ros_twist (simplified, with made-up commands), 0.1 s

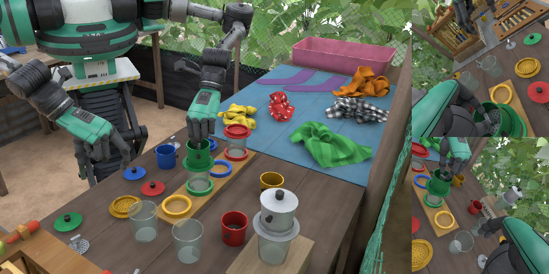R 562 -84 223, 0 0 -100, 51 86 0, 81, tips 15 -1 125, 24 95 126, 6 96 126, -10 40 66, -21 39 59. L 500 173 176, -1 1 -100, -68 73 1, 4, tips 15 -34 124, 15 -61 126, 7 -44 69, -10 -41 63, -22 -40 56. Base. Camera 1230 -140 649, -78 36 -51, 42 91 -1

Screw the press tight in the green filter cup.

right_twist: {linear: {x: 0.000, y: 0.000, z: 0.000}, angular: {x: 0.00, y: 0.00, z: 0.00}}
right_gripper: {position: 0.082}
right_thumb: {thumb_x: 0.000, thumb_y: 0.000, thumb_z: 0.000}
right_index: {index_x: 0.000, index_y: 0.000, index_z: 0.000}
right_middle: {middle_x: 0.000, middle_y: 0.000, middle_z: 0.000}
right_ring: {ring_x: 0.000, ring_y: 0.000, ring_z: 0.000}
right_little: {little_x: 0.000, little_y: 0.000, little_z: 0.000}
left_twist: {linear: {x: -0.004, y: 0.001, z: 0.001}, angular: {x: -0.03, y: 0.00, z: 1.67}}
left_gripper: {position: 0.003}
left_thumb: {thumb_x: 0.000, thumb_y: 0.000, thumb_z: 0.000}
left_index: {index_x: 0.000, index_y: 0.000, index_z: 0.000}
left_middle: {middle_x: 0.000, middle_y: 0.002, middle_z: 0.011}
left_ring: {ring_x: 0.000, ring_y: 0.000, ring_z: 0.000}
left_little: {little_x: 0.000, little_y: 0.000, little_z: 0.000}
cmd_vel: {linear: {x: 0.000, y: 0.000}, angular: {z: 0.00}}
